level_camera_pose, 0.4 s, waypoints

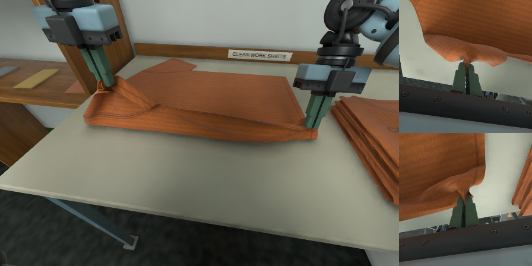R 260 245 273, -5 94 -35, 99 0 -14, 3. L -198 159 314, 0 100 -1, 99 0 -15, 4. Base. Head 9 46. Camera 1145, 0 72 70, 100 0 0
R565561318495594465599500486003 L450540328500600499599500485004 B500500500 E500500

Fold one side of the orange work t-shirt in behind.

R566560324495591459599499486000 L452536337500600500599500485001
